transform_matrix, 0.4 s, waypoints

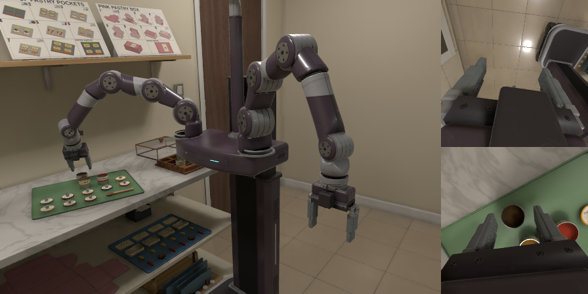R 383 -584 82, -25 -35 -91, -84 54 2, 64. L 174 527 97, 0 0 -100, 0 -100 0, 94. Base. Camera 885 858 542, -67 -69 -27, -71 71 -4
right matrix: -0.478 -0.843 -0.246 0.383 -0.769 0.537 -0.347 -0.584 0.425 0.023 -0.905 0.082; gripper: 0.064
left matrix: 1.000 0.000 -0.002 0.174 0.000 -1.000 -0.001 0.527 -0.002 0.001 -1.000 0.097; gripper: 0.094
base: 0.000 0.000 0.000

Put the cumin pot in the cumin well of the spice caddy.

right matrix: -0.473 -0.851 -0.228 0.388 -0.773 0.525 -0.357 -0.587 0.424 0.007 -0.906 0.045
left matrix: 1.000 0.000 -0.001 0.174 0.000 -1.000 -0.001 0.527 -0.001 0.001 -1.000 0.097
